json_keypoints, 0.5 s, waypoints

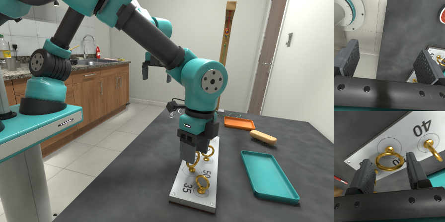R 739 -68 79, 0 0 -100, 41 91 0, 54. L 519 262 200, 0 0 -100, 100 1 0, 94. Camera 773 -498 331, -24 91 -33, 96 28 6
{"right": {"points": [739.4, -68.0, 199.3, 723.9, -101.9, 79.4, 754.1, -34.2, 79.3]}, "left": {"points": [519.4, 261.5, 320.2, 576.3, 262.1, 200.2, 462.3, 261.5, 200.3]}}

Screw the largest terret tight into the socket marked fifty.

{"right": {"points": [739.7, -67.9, 198.5, 744.9, -83.9, 78.5, 733.1, -51.9, 78.6]}, "left": {"points": [519.3, 261.5, 320.2, 576.3, 262.1, 200.2, 462.3, 261.5, 200.3]}}
